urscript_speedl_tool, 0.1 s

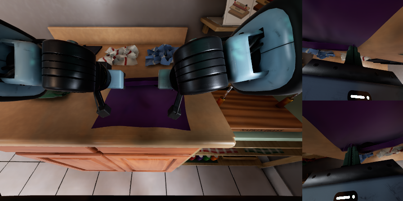R 76 236 286, 1 71 70, -100 0 2, 2. L -133 240 297, 0 70 71, -100 -2 2, 2. Base. Head 0 49. Camera 1160, 0 75 66, 100 0 0

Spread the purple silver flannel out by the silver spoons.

speedl(in_tool([0.000, 0.000, 0.000, -0.01, -0.04, 0.00]), a=5) # right
rq_move(243) # right
speedl(in_tool([0.000, 0.000, 0.000, 0.00, 0.00, 0.00]), a=5) # left
rq_move(246) # left
set_base([0.000, 0.000, 0.00])
set_head([0.00, 0.00])
